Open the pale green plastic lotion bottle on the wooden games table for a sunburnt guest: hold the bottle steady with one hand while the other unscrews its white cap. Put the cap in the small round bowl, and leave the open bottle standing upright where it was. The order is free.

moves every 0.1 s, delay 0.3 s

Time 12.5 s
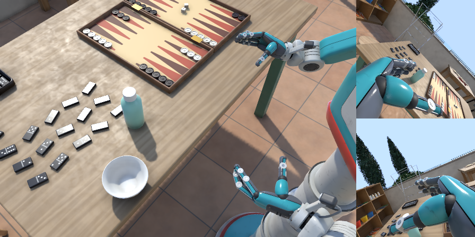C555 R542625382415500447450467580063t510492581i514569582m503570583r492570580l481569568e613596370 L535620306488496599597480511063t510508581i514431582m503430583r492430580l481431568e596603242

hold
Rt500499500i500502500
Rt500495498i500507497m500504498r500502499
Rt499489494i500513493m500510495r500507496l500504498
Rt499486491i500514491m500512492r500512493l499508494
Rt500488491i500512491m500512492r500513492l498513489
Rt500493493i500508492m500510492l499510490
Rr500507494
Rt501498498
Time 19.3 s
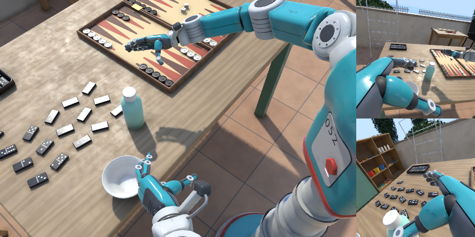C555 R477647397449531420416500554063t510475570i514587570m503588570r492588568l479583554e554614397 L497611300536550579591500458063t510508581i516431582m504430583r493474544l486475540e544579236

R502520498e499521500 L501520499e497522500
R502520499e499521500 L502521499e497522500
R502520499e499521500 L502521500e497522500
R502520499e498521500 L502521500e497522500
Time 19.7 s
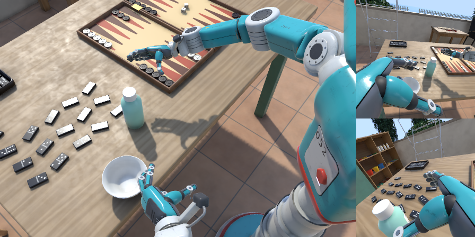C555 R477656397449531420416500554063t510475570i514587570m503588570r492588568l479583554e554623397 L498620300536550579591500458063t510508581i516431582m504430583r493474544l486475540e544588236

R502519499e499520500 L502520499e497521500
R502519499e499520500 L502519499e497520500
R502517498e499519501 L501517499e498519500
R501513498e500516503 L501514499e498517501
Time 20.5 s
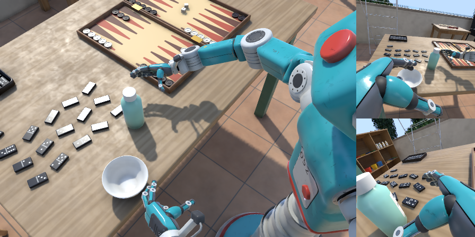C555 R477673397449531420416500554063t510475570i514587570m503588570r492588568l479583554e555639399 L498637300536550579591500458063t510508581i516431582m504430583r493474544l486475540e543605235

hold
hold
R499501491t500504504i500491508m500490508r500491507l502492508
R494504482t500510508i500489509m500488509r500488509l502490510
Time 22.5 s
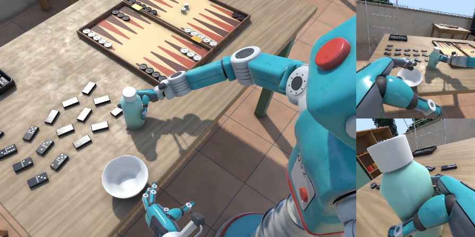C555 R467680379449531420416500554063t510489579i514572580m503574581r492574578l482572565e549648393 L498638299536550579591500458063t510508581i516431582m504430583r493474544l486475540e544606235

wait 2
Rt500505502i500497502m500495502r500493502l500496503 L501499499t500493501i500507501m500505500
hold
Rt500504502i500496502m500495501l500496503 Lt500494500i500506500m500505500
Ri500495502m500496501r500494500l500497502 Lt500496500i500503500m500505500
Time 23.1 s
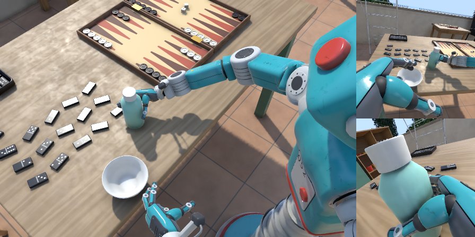C555 R467680379449531420416500554063t510488579i514573580m503574581r492575578l481572565e548648393 L498638299536550579591500458063t510508581i516431582m504430583r493474544l486475540e544606235

Rt500498499m500495500r500495500l500497502 Lt500496500m500503500r500499499
Rt500497499i500497501m500495500r500495500 Lt501480499i499509500m500511499r500500498l500500499
Ri500499501m500495500r500494500l500496502 Lt500493500i500503500m500503500r500500499
Rm500495500l501496502 Lt500503500i500499500m500499500
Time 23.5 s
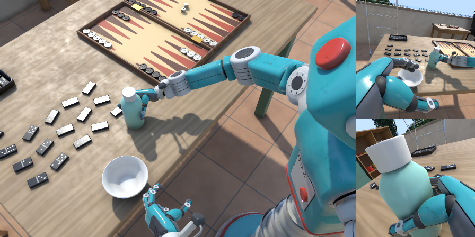C555 R467680379449531420416500554063t510492581i514569582m503568582r492567580l481568568e548648393 L498637299536550579591500458053t510500582i516438583m504436583r493474544l486475540e544606235

Rm500495500r500495500l501496502 Lm500496501r500500501
Ri500502500m500495500r500499500l500496502 Lm500498500
Rm500495500l500496501
Rm500495500l500495501
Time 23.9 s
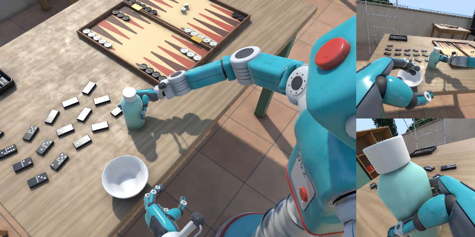C555 R467680379449531420416500554063t510489580i514567583m503562583r492560580l481564570e548648393 L498637299536550579591500458039t510491582i516442583m504442583r493474543l486475539e544606235

Rt500521504i500491502r500497500l500499500
Rt501541501i499480503m500491499r500495500
Rt503554493i499472501m500486497r500493500
Rt502547491m500482495r501490500
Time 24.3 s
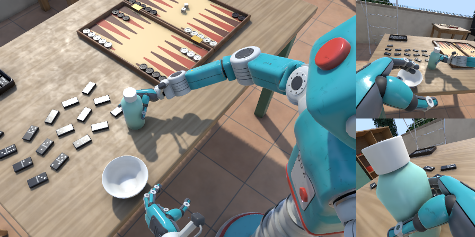C555 R467680379449531420416500554063t510488580i514568582m503558583r492560580l482558572e548648393 L498637299536550579591500458048t510498582i516440583m504440583r493474544l486475539e544606235

Rt502544491i500474499r501489500
Ri500476499m501481495
Rt501543491i500478499
hold
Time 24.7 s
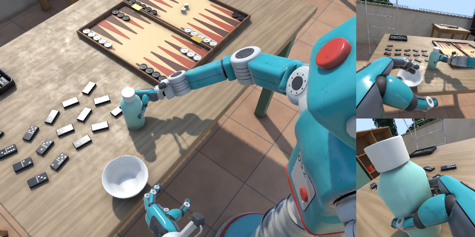C555 R467680379449531420416500554052t511499582i513562584m502559583r492560580l482559572e548648393 L498637299536550579591500458048t510498582i516440583m504440583r493474544l486475539e543606235

Ri500481499m500482495
hold
R502496498 L501500501500502501500
R503491497 L499501505500505501500
R506487493 L497502508500508500500
R510485488 L497503509500511500500
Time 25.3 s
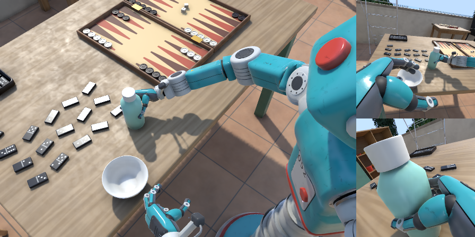C555 R467680379449531420416500554051t511498582i514559584m503558583r492559580l482559572e548648392 L498637299536550579591500458048t510498582i516440583m504440583r493474544l486475539e543606235

R514485481500499500500 L496502509500513500500
R519486473500498500500t500544492i500481500 L496502510500513500500
R523488468500498500500 L497503510500513500500
R526490465500497500500 L498503510500513500500
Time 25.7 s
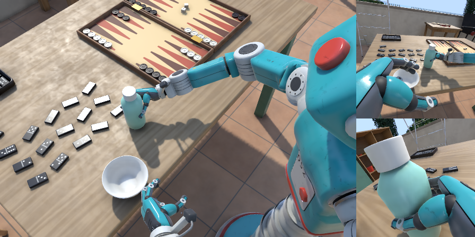C555 R469675376449531420416500554051t510498582i513559584m503558583r492559580l482559572e552646395 L496639302545550574586500448048t510498582i516440583m504440583r493474544l486475539e539608239

R527492463500497500500 L499503509500513500500
R528494462500497500500 L499503509500512500500
R528496461500497500500 L500503509500511500500
R527497461500497500500 L501502509501511501500
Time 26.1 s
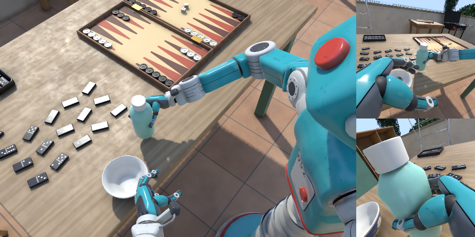C555 R477671364451531418414500551052t509498582i514560584m503558583r492559581l482559572e560648397 L495640307559550564574500432048t510498582i516440583m504440583r493474544l486475539e532610247

R527498461500497500500e509516488 L502502508501511501500
R527498462500497500500e508516487 L502503508500511500500
R527499462500497501500e508518484 L505504509500511500500
R527500462500497500500 L508506511500511500500
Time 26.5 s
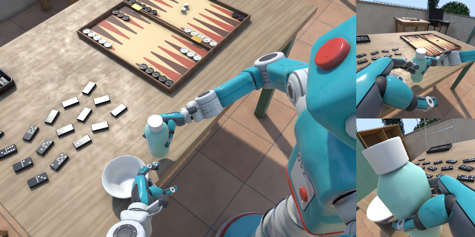C555 R488669347455531417412500548052t509498582i514560584m503558583r492559581l482559572e567655393 L494641310569550553561500421048t510498582i516440583m504440583r493474544l486475539e527614255

R526500463500497500500t503543492i500479499 L512507511500512500500
R524500466500497500500 L515509511500512500500
R519500473 L519511511500509500500
R512500484 L524514511
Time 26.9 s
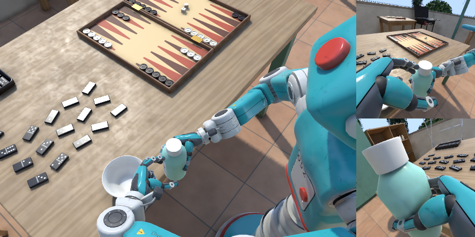C555 R499669331458531415411500545052t509498582i514560584m503558583r492559581l482559572e571663386 L495643314577550541547500412048t510498582i516440583m504440583r493474544l486475539e524617264

L526514509500501500500
R502499498500499500500 L523512507
L516508504
L509503502
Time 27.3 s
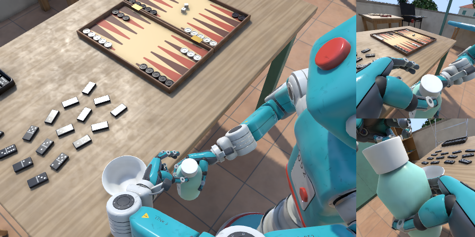C555 R506670320460531414409500543051t509498582i514559584m503558583r492559581l482559572e575668378 L503648319581550531535500406048t510498582i516440583m504440583r493474544l486475539e524619266

hold
Rt505543493i499482500m500482496r500489499
Ll500500501
L502500499t500496500i500503500m500505500
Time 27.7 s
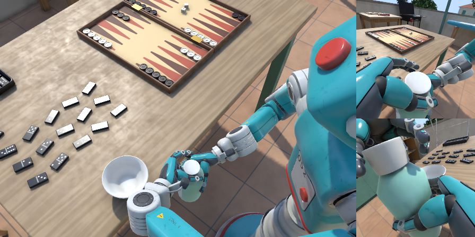C555 R506670319460531414409500542051t508498582i514558584m503558583r492560581l482559572e575668378 L509652321581550530535500406048t510498582i516440583m504440583r493474543l486475539e524619262

L504501498
L505501498i500503500m500505500
Rt507543493i500480499 L505501498t500497500i500503500m500505500
Lt500497500i500503500m500505500
Lt500496500i500503500m500505500
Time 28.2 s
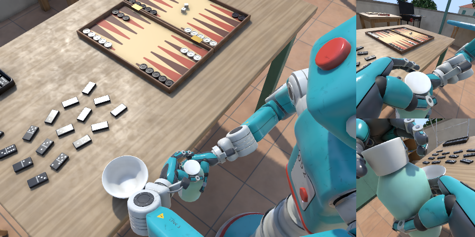C555 R507670319460531414409500542052t508497582i514560584m503558583r492559580l482559572e575668378 L509652321581550530535500406043t510496582i516442583m504443583r493474543l485475540e525619262

Rt509544493i499483500m499483496 Li500504500m500505500
Lt500496500i500504500m500505500
Lt500496500i500504500m500505500
L504500500t499500500i500506500m500501500
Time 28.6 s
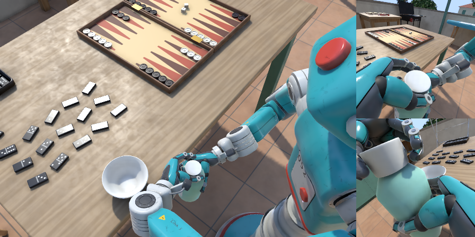C555 R507670319460531414409500542051t507497582i514558584m503558583r492559580l482559572e575668378 L510652321581550530535500406035t510492582i516445583m504449583r493473543l485475540e525619261

Rt509544493i499480499m500484496 Li500506500
Li500506500
Li500507500
Ri499483499r500490500 Li500507500
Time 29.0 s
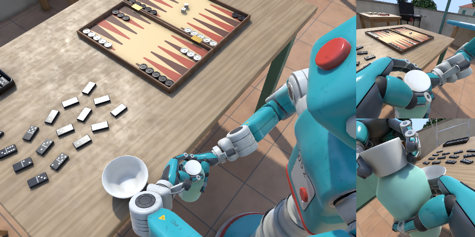C555 R507669319460531414409499542052t508497582i514560585m502557583r492559580l482559572e575668378 L510653321581550530535500406029t510490583i516450583m504452583r493473542l485475540e525619261

Lt501491498i499506498m500505498
L503500499500499500500t503473492i498513495m499513495r501500500l501500498
L503500499500498500500t505460480i497521489m499520490r500500498
L503500499500497500500t505459476i497522488m499521489r500499499
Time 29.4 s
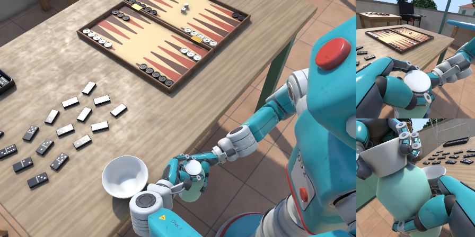C555 R507669319460531414409499542051t508497582i514558584m502557583r492559580l482559572e575668378 L510653321581550530535500406028t510491582i516456584m504452583r493473542l485475540e525619261

L503500499500496500500t505459475i497523488m499522488r500499499l501500498
L502499499500494500500i497521489r500500499
L502499499500492500500
L502499499500490500500r500501500l500500498
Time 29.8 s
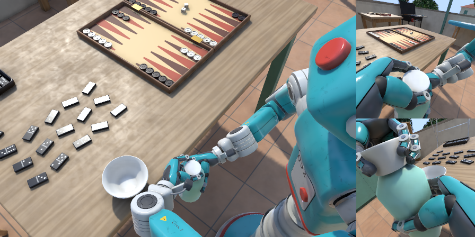C555 R507669319460531413409499541051t509497582i513558584m502557583r492559581l482559572e575668378 L510653321580550532537500407020t511487582i515459582m504454582r493471540l486475538e525618260

L502499500500488500500
L502499500500486500500
L502500499499483500500
L502500499500481500500
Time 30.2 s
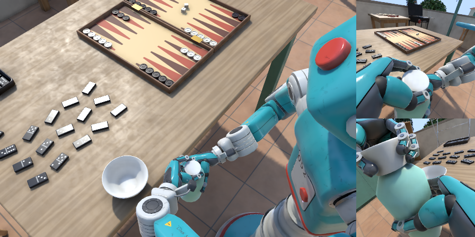C555 R507669319461531413409499541051t509497582i513558584m502557583r492559581l482559572e575668379 L510653321577550540546500411020t510487581i516460582m505455582r493470539l487475536e526618257

Rt510545492r499491499 L502499500500480500500i496519490m498520488r500501500l500499499
L502499500500480500500
L502500500500479499500
L502500500500479499500
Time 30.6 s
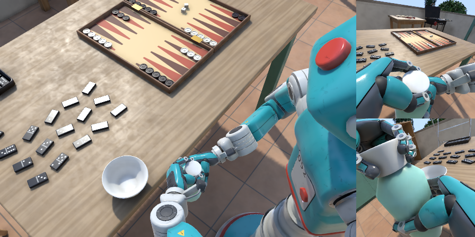C555 R507669319462531413408500540051t507497581i514557584m502557583r492559581l482559572e575668379 L510653321567550555563500423020t509489581i517461582m505456583r493469540l486475535e529616251

L502500500500479500500i497517491l500499500
L502499500500479500500
Rt512546492i499485499r500491499 L502499500500479499500
L502500500500479499500
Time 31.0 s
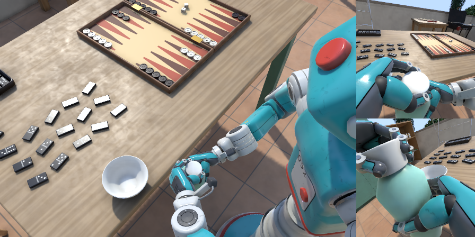C555 R507669319462531413408500540051t507496581i513557584m502557583r491559581l482559572e575668379 L509653322550550571581500442019t509489581i516462582m505457583r492468541l486474534e532616245

L502500500500479499500e504514493
L502500500500479499500
L503500500500480499500
L503500501500480499500m499520486r500501500
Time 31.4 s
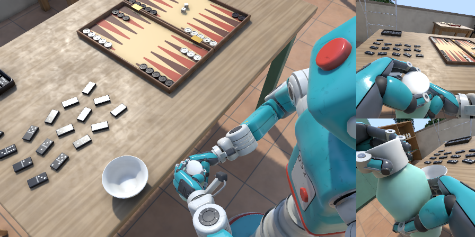C555 R507669319462531413408500540051t507496581i513557584m502557583r491559581l482559572e575668379 L509653322529550581594501466020t509489581i515462582m504457583r492468541l486473534e534617242

L504500501500480499500e498520504
L504500501501481499500e497521507
L503500500501481499500e496521511
L503500500501481499500e496523513
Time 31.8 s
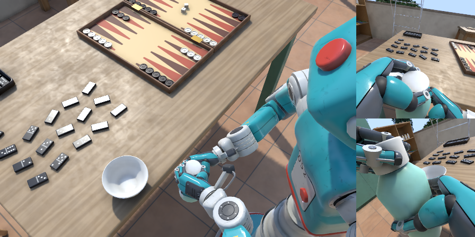C555 R507669319461531413409499541051t510496582i513557584m502557583r490558580l482559572e575668379 L508653322505551586600501494019t512487581i515460582m504456583r492469541l486473534e535623241

L503500501501481500500
L503500501501481500500e495523519
L503500501501481499500e496525521
L503500501501481499500t503460476m499521486e497524523
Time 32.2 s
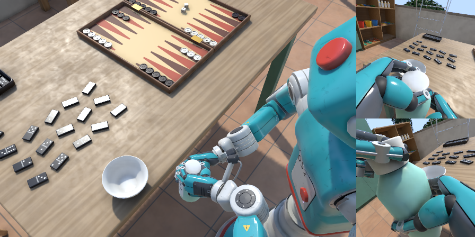C555 R507669319460531414409499542051t509496582i513557584m502557583r490558580l482559572e575668378 L507652322481550584598501521019t512487581i515460582m504456583r492468541l486473534e533632245

Rt509545492i500484500r501490500 L503500500501483499500e498520522
L503500500501487499500
L503500500501492500500e501511512
L503500500501496500500
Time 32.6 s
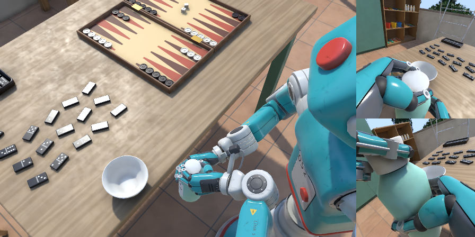C555 R507669319460531414409499542051t509497582i513557584m502557583r490558580l482559572e575668378 L506652322459550576588501547019t512487581i515460582m504456583r492469541l486473534e532641253

hold
Lt502460477
hold
L501499499500500500500
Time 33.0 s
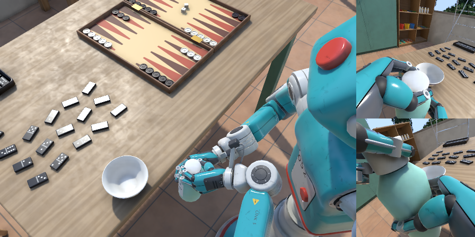C555 R507669320460531414409499542051t509496581i513558584m502557583r491558581l482559572e575668378 L506653322450550570582501558019t512487581i515460582m504456583r492469541l486473534e532646258

hold
L502500500
Rt507544493m500485497r500491499
Lt502462480i498517492m499520488
Lt498481494i499508497m500510495
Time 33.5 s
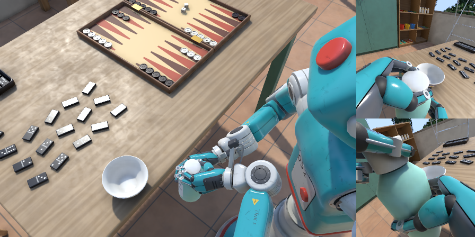C555 R507669319460531414409499542051t510496582i513558584m502557583r491558581l482559572e575668378 L506652322450551570582501558019t512487581i515460582m504456583r492469541l486473534e531646258

L503500501t500501500i500499500m500499500r500500501
L504500501501500499500t500503500i500498500m500498500r500500501
L503500500t500504500i500496500m499496500r500500501
Lt499511500i500487500m499489499r500501500l500500501
Lt499511500i500482499m499485498r501503502l500501502
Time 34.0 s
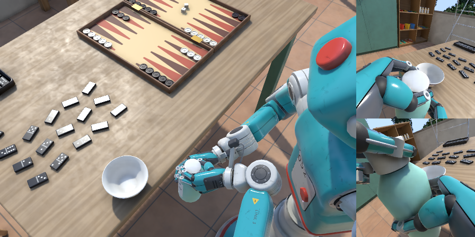C555 R507669319460531414409499542052t509497582i512559584m502557584r490558581l482559572e575668378 L506653322450551570582501558023t512489581i515457583m505454583r492468541l486473534e531646258

Lt499507500i499482498m499486498r501503501
Rt501543492i501480499r501493500 Li499490498m500494499r501503502l500501504
Lt499499501i500499500m500501501r500502501
Rt498543492r501494500 Li501504501r500502501
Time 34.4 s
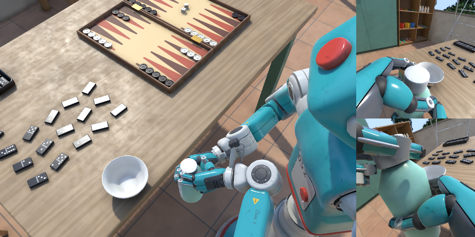C555 R506670319460531414409500542051t515497582i512560584m501557584r490557580l482559572e575668378 L507653322450551571582500558048t511499581i516441583m504440582r493470542l486474535e532646258

Rt497543492m502484496r502491500 Lr500501500
Li500503501r500501500
Rt497543492 L502498499498501499500m500501500
L502497498494502498500
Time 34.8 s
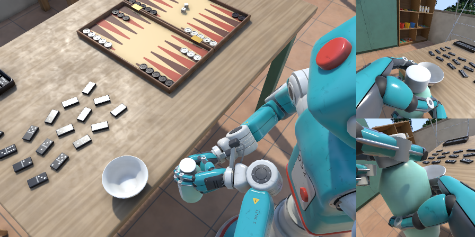C555 R506670319460531414409500542050t514498582i512559584m501557584r490558581l482559572e575668378 L507653322450550571582500558051t510499582i516438582m504438583r493473544l486474539e532646259

Rt498543492i501481500r501491500 L502496498490504496500
L502495498487506494500
L502495498485506493500
Rr501492500 L502496498484506493500
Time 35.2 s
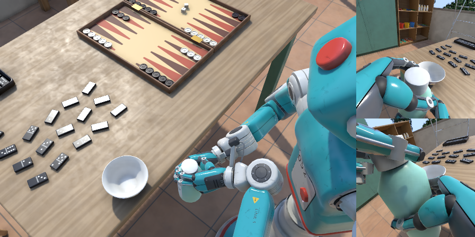C555 R506670319460531414409500542051t510498582i512559584m502558584r491559581l482559572e575668378 L507652322453556568583502556049t510498582i515440583m504439583r493473544l486474539e531645259

L502496499484507493500e493483503
L502496499484507494500e493483504
L502497499484506494500e494485505
L501498499485506493500e495484505
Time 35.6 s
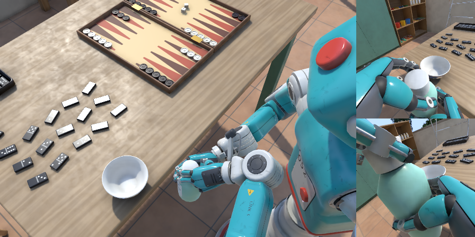C555 R506670319460531414409500542051t508498582i513560584m502558584r491560581l482559572e575668378 L508651321465574557588505547049t510498582i515440583m504440583r493473544l486474539e528640260

L501499500485507493500e495479505
L501499500484507493500e495478507
L501499500484506493500e495476506
Rt503543492 L501499500485506493500e497476509
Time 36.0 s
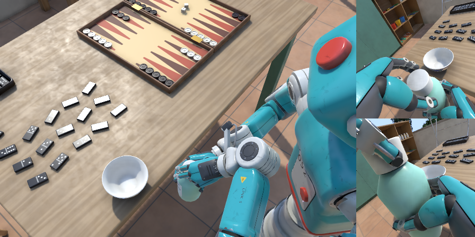C555 R506670319460531414409500542051t508498582i513560584m502558584r491560581l482559572e575668378 L508651320478588541593506537049t510498582i515440583m504440583r493473544l486474539e526633262

L501500501485507493500e498477510
L501500501484507493500e499478512
Re498501500 L501501500486506494500e500481511
L501501500488505495500e500484509
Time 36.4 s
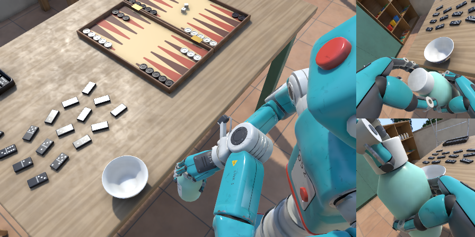C555 R506669319460531414409500542051t508498582i513560584m502558584r491560581l482559572e575668378 L508651320490597521596504527049t510498582i515440583m504440583r493473544l486474539e524623265

Rt504543492l499499501 L501500500492514497500
L501499499497528499500e503496484
Rt504542493m500482496l501500500 L501500498500540500500
L501500498500549500500
